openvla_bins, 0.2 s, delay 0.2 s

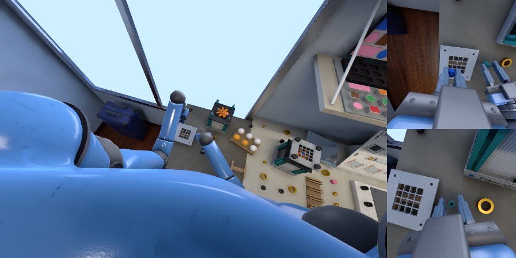R 59 44 907, -4 -6 100, 100 -7 3, 32. L -78 -55 845, 0 45 89, 92 34 -17, 17. Base. Camera 871, 0 -45 -89

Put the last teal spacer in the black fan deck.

128 129 128 128 128 128 0 128 128 128 128 128 128 1 128 128 128
